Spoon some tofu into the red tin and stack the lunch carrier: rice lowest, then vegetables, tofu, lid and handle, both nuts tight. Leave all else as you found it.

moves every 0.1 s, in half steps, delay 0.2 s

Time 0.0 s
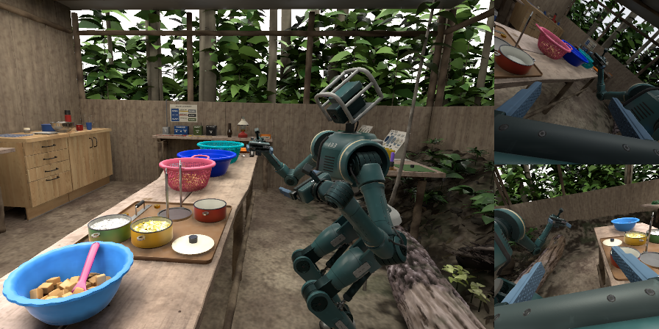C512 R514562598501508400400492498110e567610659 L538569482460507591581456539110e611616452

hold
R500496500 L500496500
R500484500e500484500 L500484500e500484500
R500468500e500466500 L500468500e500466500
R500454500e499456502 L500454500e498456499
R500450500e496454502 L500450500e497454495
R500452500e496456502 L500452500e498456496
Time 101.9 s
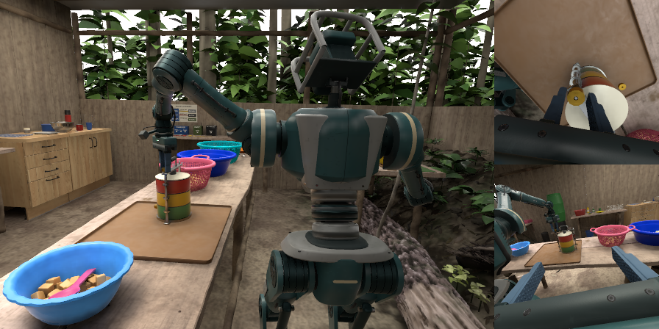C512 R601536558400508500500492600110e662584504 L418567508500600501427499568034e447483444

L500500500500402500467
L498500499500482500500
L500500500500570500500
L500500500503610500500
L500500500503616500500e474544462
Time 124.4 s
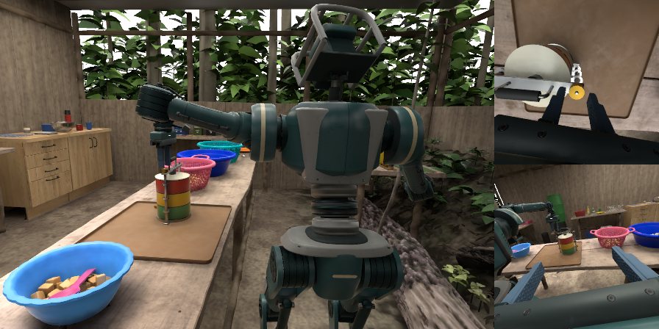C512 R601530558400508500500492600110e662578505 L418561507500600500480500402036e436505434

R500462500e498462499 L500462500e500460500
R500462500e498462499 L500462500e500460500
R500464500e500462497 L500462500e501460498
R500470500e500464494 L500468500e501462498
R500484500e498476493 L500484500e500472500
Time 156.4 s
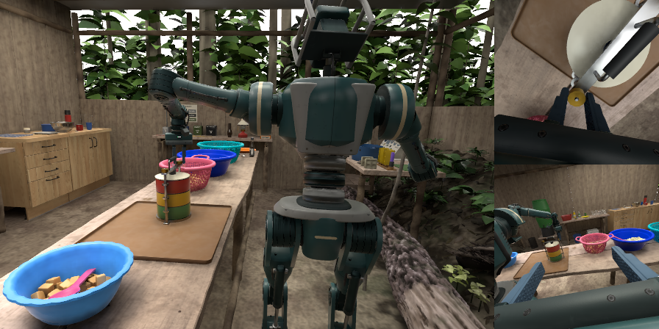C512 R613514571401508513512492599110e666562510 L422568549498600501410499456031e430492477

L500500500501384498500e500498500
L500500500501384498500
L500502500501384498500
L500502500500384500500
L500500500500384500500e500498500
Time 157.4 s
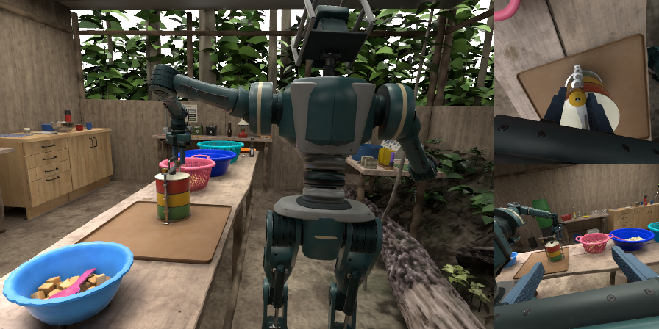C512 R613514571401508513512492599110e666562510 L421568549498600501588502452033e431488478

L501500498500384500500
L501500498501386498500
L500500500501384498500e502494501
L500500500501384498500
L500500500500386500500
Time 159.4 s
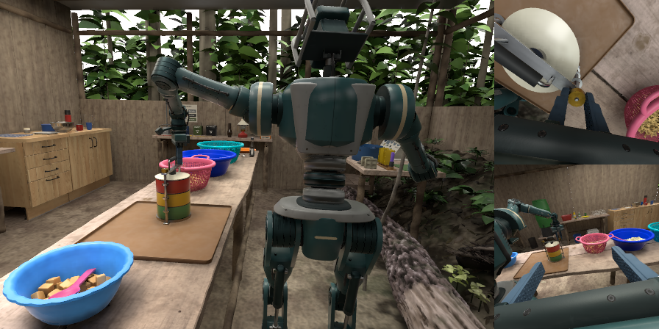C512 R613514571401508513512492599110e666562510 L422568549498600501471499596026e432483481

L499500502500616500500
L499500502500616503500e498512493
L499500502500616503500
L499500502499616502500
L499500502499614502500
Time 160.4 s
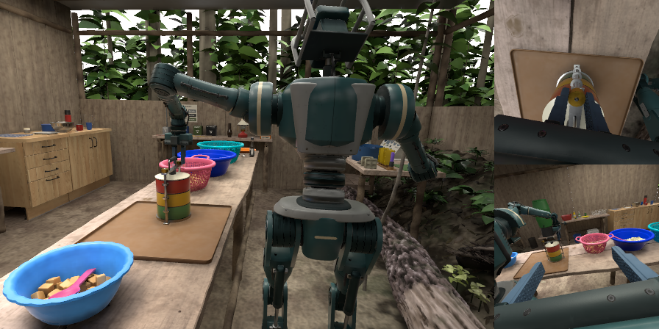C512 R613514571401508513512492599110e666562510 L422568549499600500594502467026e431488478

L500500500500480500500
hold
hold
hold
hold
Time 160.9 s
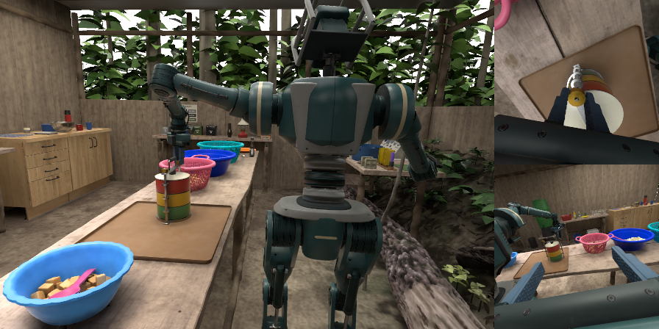C512 R613514571401508513512492599110e666562510 L422568549498600501576502436026e431488478

L500500500500524500500
L500500500500548500500e498508496
L500500500500560500500
L500500500500562500500
L500500500499560502500
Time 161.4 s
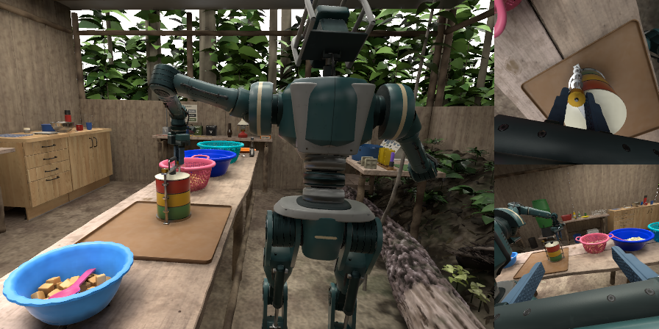C512 R613514571401508513512492599110e666562510 L422568549499600501565502424027e431488478

L500500500499560502500
L500500500500560500500
L498500499500556500500
L500500500500534500500
L500500500500512500500
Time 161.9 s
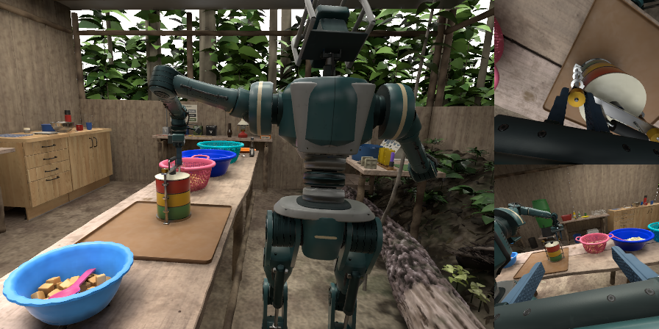C512 R613514571401508513512492599110e666562510 L422568549498600501514501401027e431489478

hold
hold
L500500500500500500510
hold
hold
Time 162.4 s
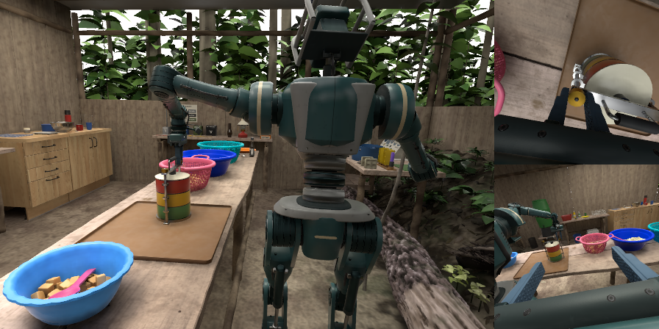C512 R613514571401508513512492599110e666562510 L422568549498600501499501400026e431489478

hold
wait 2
L500478500e501504493
L502458501503496500500
L505462507510474498500
L508474509515450494500
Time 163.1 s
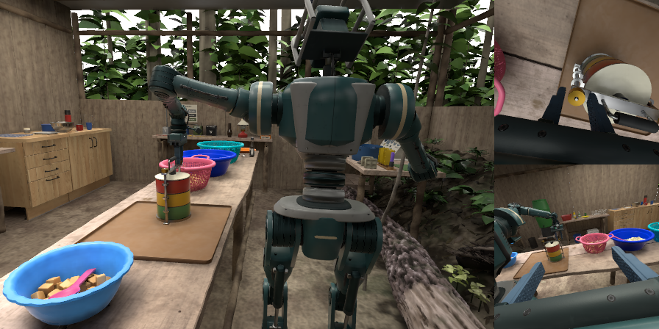C512 R613514571401508513512492599110e666562510 L422566549498600501499501400036e431489477

L511480512521438491500
L510480513521434491500
L508478512521432491500
L507478511522434493500e514494468
L507480511522434493500
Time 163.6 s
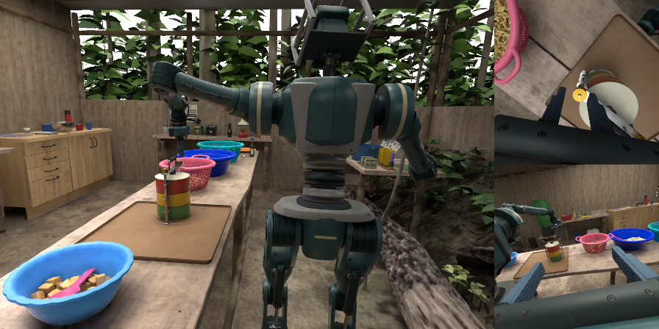C512 R613514571401508513512492599110e666562510 L424558551500599516543514411036e433487470

L507480511522434490500
L507480511522434490500
L507480511522434493500
L505480510522432493500e512486486
L505480510521432491500e508490491
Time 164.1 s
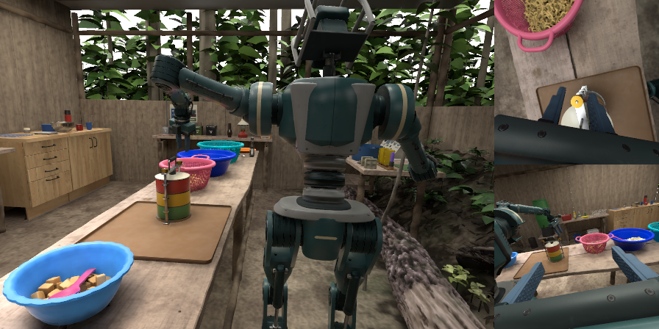C512 R613514571401508513512492599110e666562510 L425553554492594534588523458036e437483463

L504480508521434491500e507490495
L505482507521434491500e504492498
L505480507521434491500e499496504
L503480505521434491500e494502510
L503484505521436491500
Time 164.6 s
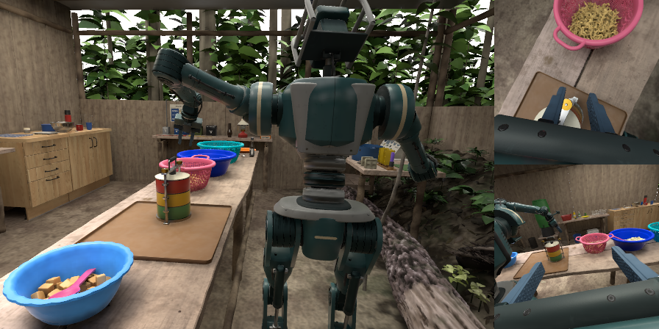C512 R613514571401508513512492599110e666562510 L427547557473587542596518523036e440480461

L505486507519440493500
L505492504515454494500
L503498503511470496500
hold
L500502500500496500500
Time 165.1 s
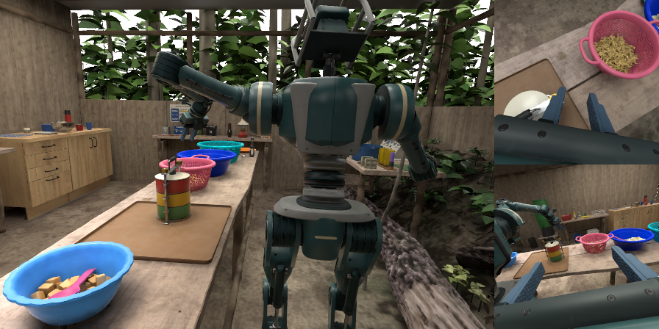C512 R613514571401508513512492599110e666562510 L428543558456581539569503572036e437481465

hold
hold
hold
hold
hold
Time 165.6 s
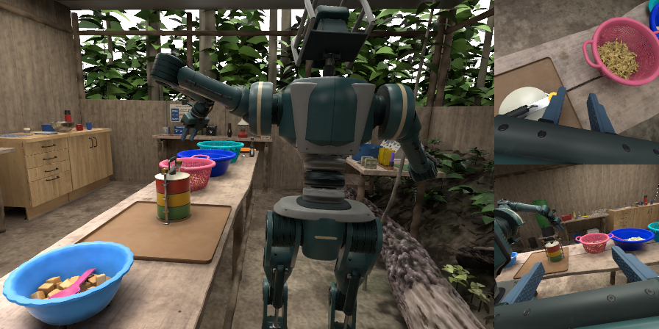C512 R613514571401508513512492599110e666562510 L428543558454581537565501576036e436482467

hold
hold
hold
hold
hold
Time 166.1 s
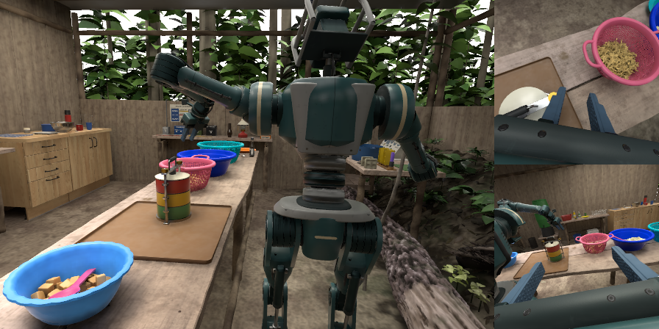C512 R613514571401508513512492599110e666562510 L428543558454581537565501576036e436482467

hold
hold
hold
hold
hold
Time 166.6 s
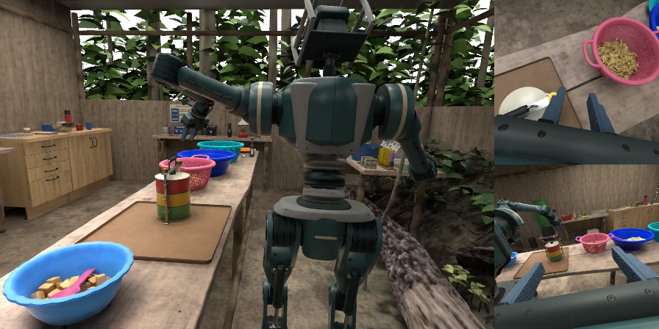C512 R613514571401508513512492599110e666562510 L428543558454581537565501576036e436482467

done
